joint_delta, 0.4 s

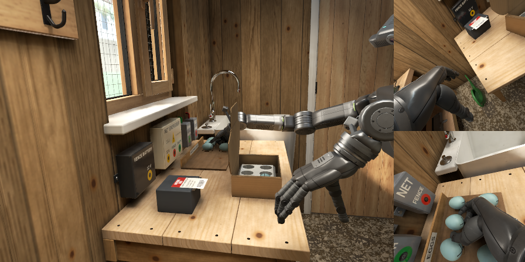R joints 75 30 -49 48 18 -64 139, 787 -416 832, 81 13 -57, -9 -94 -33, 31, tips 15 15 124, 15 78 125, 6 43 74, -10 40 66, -21 39 60. L joints 17 63 25 120 66 -96 16, 420 436 918, 0 0 -100, -100 0 0, 96, tips 15 12 123, 21 -106 124, 4 -106 125, -13 -107 122, -28 -104 102. Torso joints 185. Base. Camera 512 968 1209, 24 -95 -21, -97 -24 -5

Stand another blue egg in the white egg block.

R500500500500500500500488t501507500i500491500m500500500r500500500l500500500 B500500500
